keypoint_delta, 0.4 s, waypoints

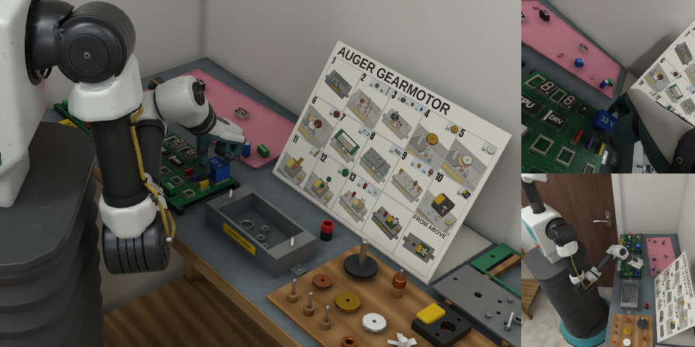R -24 992 1414, -1 100 0, 75 1 66, 18, tips 15 25 124, 15 70 125, 7 45 62, -10 42 56, -22 41 51. Base. Camera 1039, 4 58 81, 100 -6 0

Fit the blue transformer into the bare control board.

R499504499513500511489500489t503534487i506467487m500499501r500501501l500500501 B500500500
